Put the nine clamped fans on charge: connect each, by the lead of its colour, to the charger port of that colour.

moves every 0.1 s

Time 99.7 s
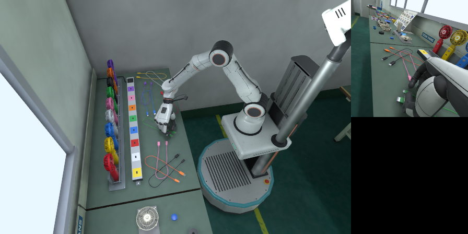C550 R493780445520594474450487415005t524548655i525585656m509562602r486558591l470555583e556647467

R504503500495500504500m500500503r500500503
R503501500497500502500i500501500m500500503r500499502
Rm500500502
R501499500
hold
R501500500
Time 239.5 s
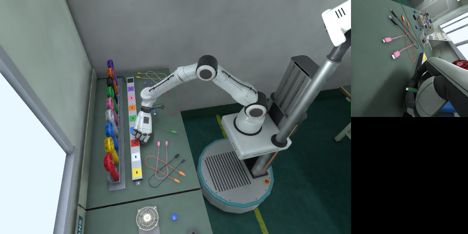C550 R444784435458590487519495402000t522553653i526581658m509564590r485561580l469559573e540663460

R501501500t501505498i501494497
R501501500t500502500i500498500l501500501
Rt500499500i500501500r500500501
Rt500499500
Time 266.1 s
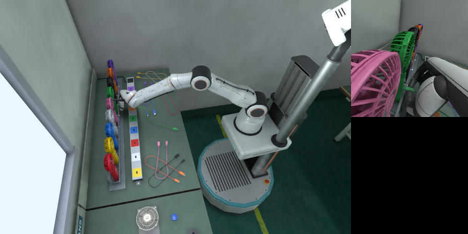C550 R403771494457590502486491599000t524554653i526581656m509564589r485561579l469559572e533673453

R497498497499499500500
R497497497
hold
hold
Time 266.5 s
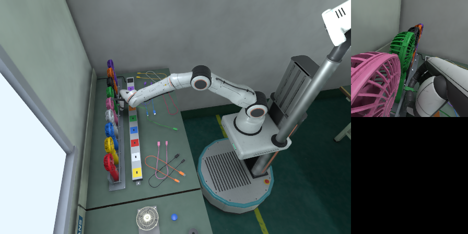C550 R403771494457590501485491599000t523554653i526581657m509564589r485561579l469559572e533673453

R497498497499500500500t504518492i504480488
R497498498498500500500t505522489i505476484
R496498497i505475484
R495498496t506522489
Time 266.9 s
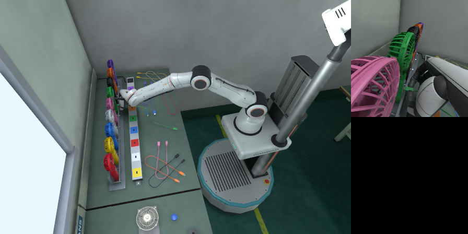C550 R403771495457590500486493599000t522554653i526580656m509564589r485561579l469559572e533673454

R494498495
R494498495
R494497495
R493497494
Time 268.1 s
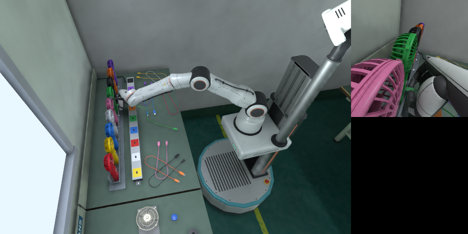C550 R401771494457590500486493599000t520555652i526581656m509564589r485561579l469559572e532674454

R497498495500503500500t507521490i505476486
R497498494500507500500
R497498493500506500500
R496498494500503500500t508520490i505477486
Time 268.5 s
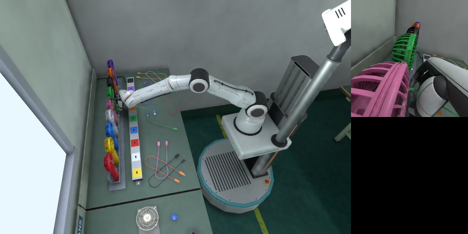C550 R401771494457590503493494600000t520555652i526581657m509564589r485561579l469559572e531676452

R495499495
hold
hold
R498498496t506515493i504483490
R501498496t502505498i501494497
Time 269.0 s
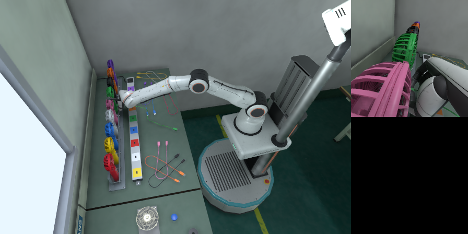C550 R401771494457590503494494600000t520555652i527581657m509564589r485561579l469559572e531677452

Rt499499500i499500500l500500501
R500497497t499498500i496500500l500500501
R501497498501500499500t500498500i499500499l501500500
R502497498t500498500i499501499l501500500
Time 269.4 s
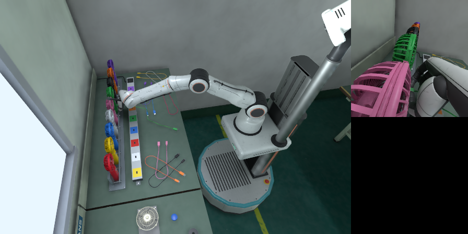C550 R401770493457590503494493600000t519553652i526584658m509564589r485561579l468559572e531676452

R502495498t501494501i499505498m500499503r500499502l501499501
R504491499t503494502i499505499m500499508r500500505l500500504
R507486499t504494502m500497511r500498505l501498505
R511483500i500501500m500498510r500497509l501497508
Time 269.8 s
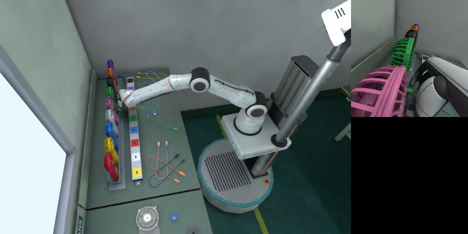C550 R403767493457590504494493600008t522547654i525589656m509562596r486560584l468559576e532673452

R519479501m500500508l501498505
R528478502t501499500i500499500r500501505l500501504
R534480503r500500503l501500502
R535485504m499500502r500500503l501500502
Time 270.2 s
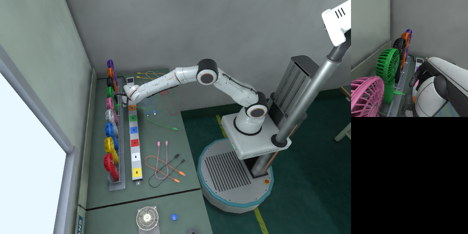C550 R411759494457590504494493600009t524545654i525589656m509562604r486559590l469557581e541660452

R523492504
R508497502r500499502l501499502
hold
R501500500
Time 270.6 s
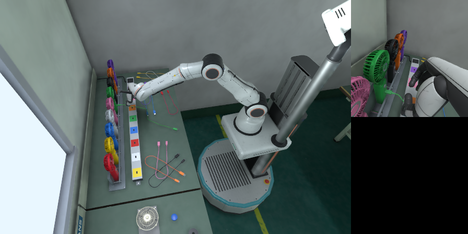C550 R419757495457590504494493600009t524545654i525589656m509561605r486557594l470556584e545655452

R502498499
R507490497i500499500
R514483494
R526483488500500499500
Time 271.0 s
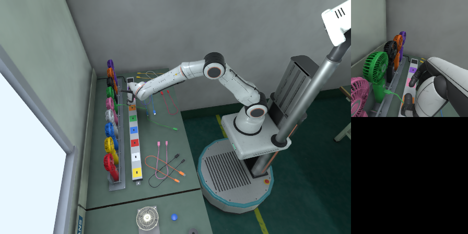C550 R422753494457590504494493600009t524545654i525589657m509561605r486557594l470555584e548652451

R536489482499502498500
R542495478499504497500
R545500477499504495500
R546504477499505493500
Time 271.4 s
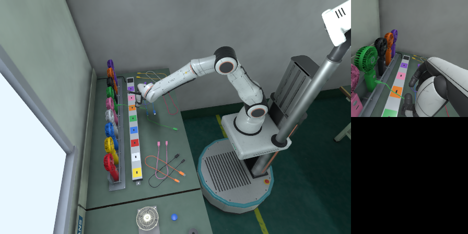C550 R437750486459591505497494600009t524545654i525589657m509561605r486557594l470555584e559642447

R546507477499506493500
R545509477499506493500
R546510477499505493500
R545511477499505493500
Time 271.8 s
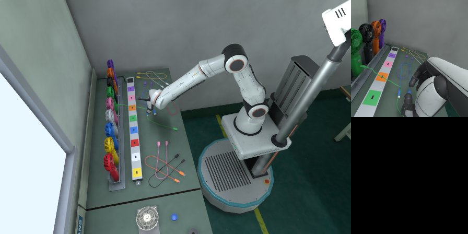C550 R457754477468594507505494600009t524545654i525589657m509561605r486557594l470555584e567637443

R545513477499506493500
R544514478498506493500
R544515478498506493500
R544517478499506493500
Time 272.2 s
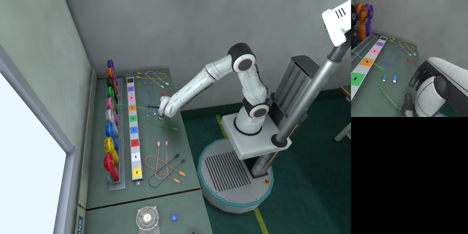C550 R480760466477597508514495599009t524545654i525589657m509561605r486557594l470555584e572634440

R543519478499505493500
R542521479498505493500
R540523481498505494500
R535525483499503495500
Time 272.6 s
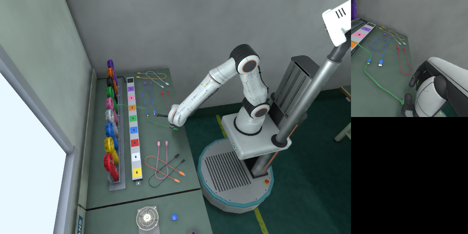C550 R498769457486599509521494598009t524545654i525589657m509561605r486557594l470555584e574634436

R527524486
R518522491499501498500
R511519496
R505511498
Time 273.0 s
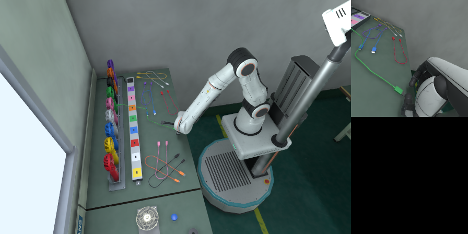C550 R507779453488599509523494597009t524545654i525589657m509561605r486557594l470555584e571636433

R502503500
hold
hold
R494502503501503504500
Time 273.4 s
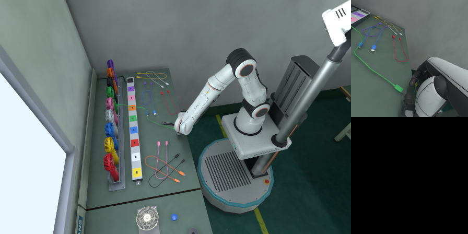C550 R507780453489599509523494597009t524545654i525589657m509561605r486557594l470555584e570636433

R487505505502506508500
R485507506502507509500
R486506506502507508500
R490508505501505505500
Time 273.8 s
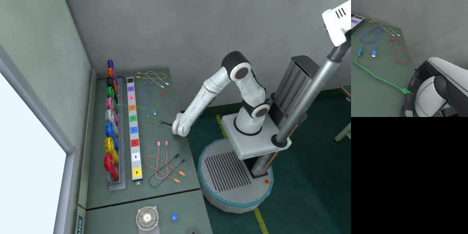C550 R501783455479597513533494594009t524545654i525589657m509561605r486557594l470555584e565639432

R494510504
R498508502
R500504501
R500501500
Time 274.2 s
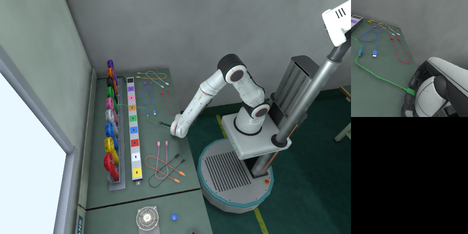C550 R499786456477596514535495594009t524545654i525589657m509561605r486557594l470555584e562641431

R501501500
Rt500502501i500497500
Rt500504501i500495500
hold
Ri501495500
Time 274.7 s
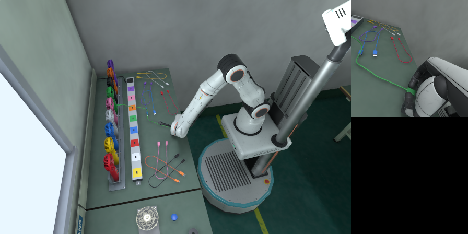C550 R499786456477596513535495594004t524548654i525585657m509561605r486557594l470555584e562641431

Rt500502501i501494500
Rt500502501
Rt500499500i500499499
Rt500500499i500498498m500501498r500500497l500500498
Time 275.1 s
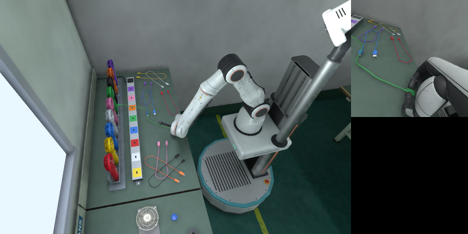C550 R499786456477596513535495594002t525549655i526582657m508561605r486557594l470555584e562641431

R501501501m500500496r500500496l500500497
R501497501t500502500i500497499m500500495r500500496l501500496
R501492501m500500495r500500496l501501497
R500487501t500503499r500501497l501501497
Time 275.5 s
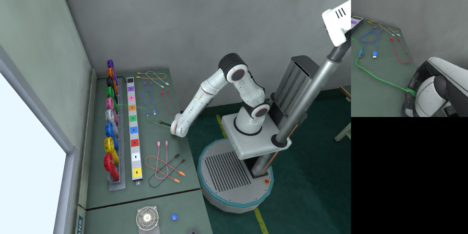C550 R499784456477596514535495594002t524548655i526581657m509562599r486557589l470556580e563641432

R500484500m500501497r500501497l500501498
R498480500i500498499r500501498
R492476499500499500500
R481475497500495499500
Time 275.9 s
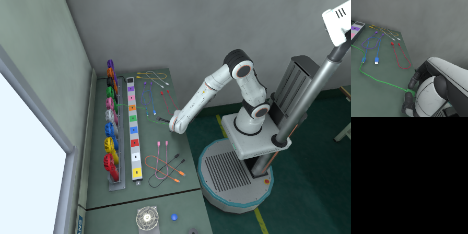C550 R496775456477596513533495594002t524549654i526581657m509563597r486558587l470557578e568637433

R471475496500492498500
R464479495501490498500
R461484494500489498500
R460490494500488497500
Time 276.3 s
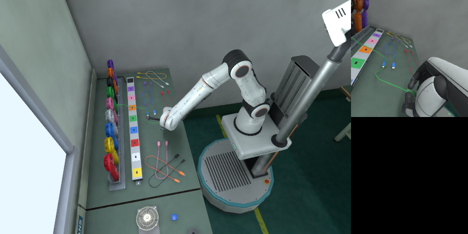C550 R480767453480597510518494598002t524549654i526581657m509563597r486558587l470557578e567638434

R458493494500488498500
R457497493500488499500
R458500493499487499500
R459505494499487498500
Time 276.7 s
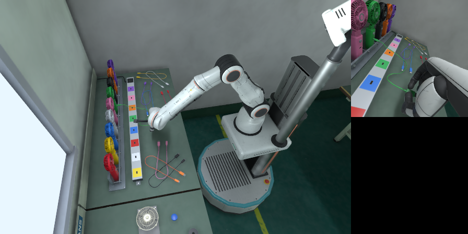C550 R461766449483598506499494600002t524549654i526581657m509563597r486558587l470557578e559643433

R460509494500488499500
R467515495500491500500
R477519496499495501500
R487519498
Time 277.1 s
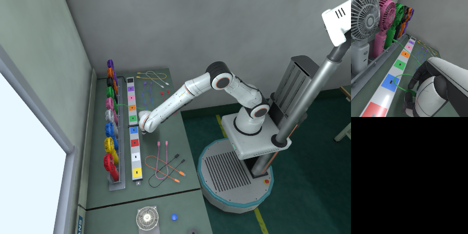C550 R448773447485599503487495599002t524549654i526581657m509563597r486558587l470557578e550651432

R494516499500499501500
R498509500
hold
hold
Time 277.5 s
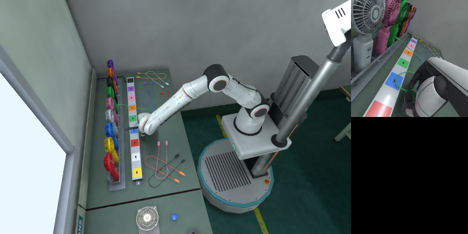C550 R447777447485599504487494599002t524549654i526581657m509563597r486558587l470557578e547654431

hold
R496500500500500501500
R491501499
R493503499499500501500
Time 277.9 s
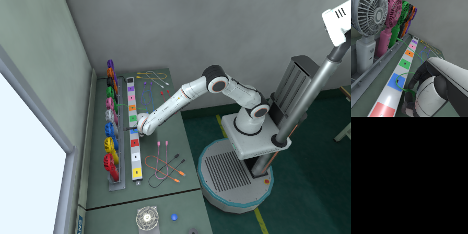C550 R445777446484599504487494599002t524549654i526581657m509563597r486558587l470557578e546655431

R498504500
R501505501
R501505501
hold
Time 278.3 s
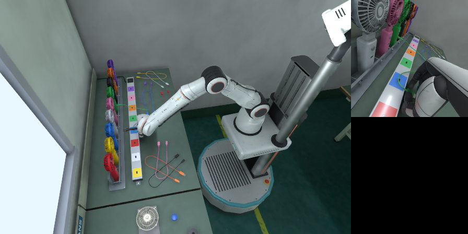C550 R444779446483599503487495599002t524549654i526581657m509563597r486558587l470557578e545657431

R501501500
R501502500
R501504500
R501505500
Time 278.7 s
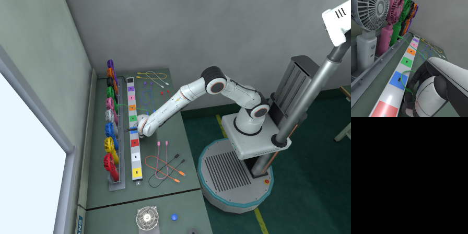C550 R444780446483599503487495599002t524549654i526581656m509563597r486558587l470557578e544657431

R501504500
hold
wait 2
R500502500t500501500i500499500
R500504500t500500501i500499500
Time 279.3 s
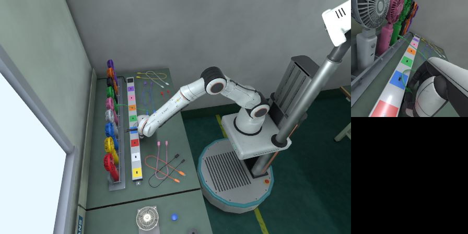C550 R444781446483599503487495599002t524549654i526581656m509563597r486558587l470557578e544658431

R500506500t500499500i500501500
R499507500
R499505500
hold
